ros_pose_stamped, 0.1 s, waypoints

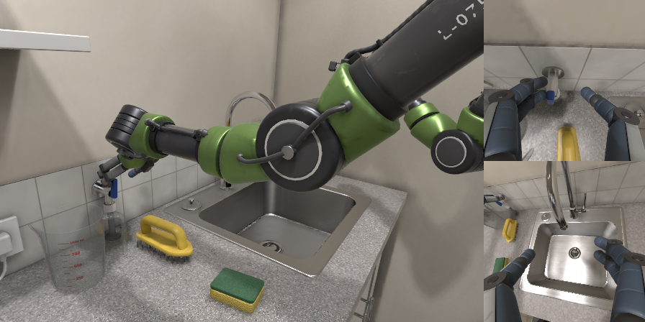R 533 -308 489, 65 24 -72, 19 -97 -16, 89, tips 0 -54 145, 12 52 147, -12 53 147. L 838 156 340, 74 0 -67, -5 -100 -5, 50, tips 0 34 145, 12 -33 146, -12 -34 147. Camera 197 566 630, 53 -78 -32, -82 -58 4
right_pose: {position: {x: 0.5333, y: -0.3080, z: 0.4895}, orientation: {x: -0.926, y: -0.058, z: -0.357, w: 0.109}}
right_gripper: {position: 0.0892}
right_thumb: {thumb_x: 0.0000, thumb_y: -0.0538, thumb_z: 0.1454}
right_index: {index_x: 0.0115, index_y: 0.0524, index_z: 0.1467}
right_middle: {middle_x: -0.0115, middle_y: 0.0527, middle_z: 0.1465}
left_pose: {position: {x: 0.8378, y: 0.1562, z: 0.3399}, orientation: {x: -0.914, y: 0.032, z: -0.405, w: 0.014}}
left_gripper: {position: 0.0499}
left_thumb: {thumb_x: 0.0000, thumb_y: 0.0337, thumb_z: 0.1452}
left_index: {index_x: 0.0115, index_y: -0.0330, index_z: 0.1465}
left_middle: {middle_x: -0.0115, middle_y: -0.0336, middle_z: 0.1466}

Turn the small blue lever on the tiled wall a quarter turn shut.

right_pose: {position: {x: 0.5329, y: -0.3085, z: 0.4894}, orientation: {x: -0.927, y: -0.053, z: -0.355, w: 0.106}}
right_gripper: {position: 0.0899}
right_thumb: {thumb_x: 0.0000, thumb_y: -0.0541, thumb_z: 0.1454}
right_index: {index_x: 0.0115, index_y: 0.0528, index_z: 0.1467}
right_middle: {middle_x: -0.0115, middle_y: 0.0530, middle_z: 0.1464}
left_pose: {position: {x: 0.8309, y: 0.1307, z: 0.3314}, orientation: {x: -0.900, y: 0.156, z: -0.401, w: 0.070}}
left_gripper: {position: 0.0504}
left_thumb: {thumb_x: 0.0000, thumb_y: 0.0342, thumb_z: 0.1452}
left_index: {index_x: 0.0115, index_y: -0.0333, index_z: 0.1468}
left_middle: {middle_x: -0.0115, middle_y: -0.0332, middle_z: 0.1468}
